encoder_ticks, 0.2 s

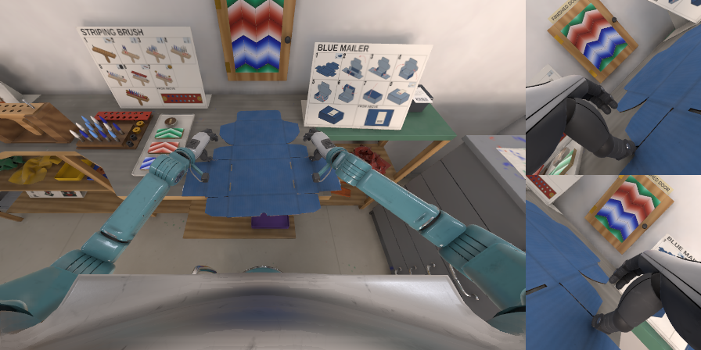R joints 30 39 -48 100 -5 -34 54, 572 -176 35, 48 14 -86, 83 23 50, 58, tips 15 11 124, 21 84 125, 4 84 125. L joints 18 28 -25 100 8 -33 23, 573 194 33, 49 -12 -86, -84 22 -50, 59, tips 15 -10 124, 21 -84 126, 4 -84 125. Torso joints 337. Base. Head 0 57. Camera 127 0 540, 54 0 -84, 0 -100 0
2390,2491,1508,3184,1995,1667,2666,58,15,11,124,21,84,125,4,84,125,2251,2362,1762,3182,2144,1671,2312,59,15,-10,124,21,-84,126,4,-84,125,337,0,0,2048,2049,2699

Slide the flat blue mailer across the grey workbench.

2344,2517,1515,3248,1959,1643,2694,61,15,9,124,21,85,125,4,85,126,2189,2372,1782,3245,2120,1660,2324,64,16,-5,124,21,-84,125,4,-84,125,337,0,0,2048,2050,2699
